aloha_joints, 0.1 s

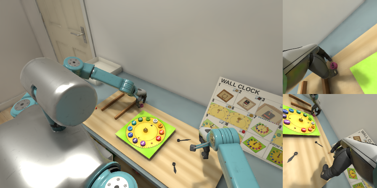R joints 100 80 -84 120 88 -56 7, 479 -303 148, 0 1 -100, 83 56 0, 33, tips 16 14 110, 16 80 113, 6 44 74. L joints 108 28 -119 89 55 -54 85, 633 154 33, 0 0 -100, -100 -9 0, 21, tips 15 -22 124, 15 -72 125, 6 -43 74. Torso joints 227. Base. Camera -8 -421 801, 58 52 -62, 64 -77 -4
[1.890, 0.483, -2.079, 1.552, 0.968, -0.943, 1.491, 0.22, 0.015, -0.022, 0.124, 0.015, -0.072, 0.125, 0.006, -0.043, 0.074, 1.737, 1.401, -1.473, 2.101, 1.530, -0.983, 0.120, 0.34, 0.016, 0.014, 0.110, 0.016, 0.080, 0.113, 0.006, 0.044, 0.074, 0.227, 0.000, 0.000, 0.000]

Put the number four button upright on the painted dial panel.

[1.880, 0.483, -2.079, 1.546, 0.960, -0.934, 1.492, 0.22, 0.015, -0.022, 0.124, 0.015, -0.072, 0.125, 0.006, -0.043, 0.073, 1.737, 1.401, -1.473, 2.100, 1.531, -0.983, 0.120, 0.26, 0.016, 0.019, 0.106, 0.017, 0.074, 0.108, 0.006, 0.043, 0.074, 0.227, 0.000, 0.000, 0.000]
